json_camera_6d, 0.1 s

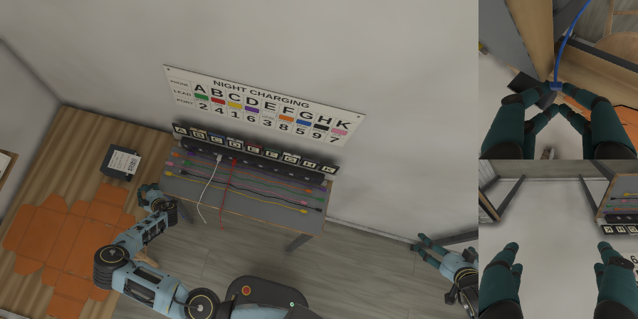R 555 244 970, 16 -24 96, -96 -26 9, 112, tips 19 -66 131, 19 66 131, -19 66 131, -19 -66 131. L -375 128 1415, -58 -29 76, -23 96 18, 12, tips 19 12 130, 19 -17 132, -19 -5 131, -19 8 130. Base. Camera 2227, 0 -33 -94
{"right": {"position": [0.555, 0.244, 0.970], "rotation": [-0.224, 0.935, 0.276, -0.961, -0.259, 0.094], "gripper": 0.112, "thumb": [0.019, -0.066, 0.131], "index": [0.019, 0.066, 0.131], "middle": [-0.019, 0.066, 0.131], "ring": [-0.019, -0.066, 0.131]}, "left": {"position": [-0.375, 0.128, 1.415], "rotation": [0.782, 0.066, 0.619, -0.227, 0.956, 0.184], "gripper": 0.012, "thumb": [0.019, 0.012, 0.130], "index": [0.019, -0.017, 0.132], "middle": [-0.019, -0.005, 0.131], "ring": [-0.019, 0.008, 0.130]}, "base": [0.000, 0.000, 0.000]}

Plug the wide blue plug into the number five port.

{"right": {"position": [0.555, 0.244, 0.970], "rotation": [-0.225, 0.934, 0.276, -0.961, -0.259, 0.094], "gripper": 0.112, "thumb": [0.019, -0.066, 0.131], "index": [0.019, 0.066, 0.131], "middle": [-0.019, 0.066, 0.131], "ring": [-0.019, -0.066, 0.131]}, "left": {"position": [-0.373, 0.127, 1.415], "rotation": [0.782, 0.066, 0.619, -0.227, 0.956, 0.185], "gripper": 0.000, "thumb": [0.019, 0.008, 0.129], "index": [0.018, -0.011, 0.130], "middle": [-0.019, -0.001, 0.129], "ring": [-0.019, 0.003, 0.129]}, "base": [0.000, 0.000, 0.000]}
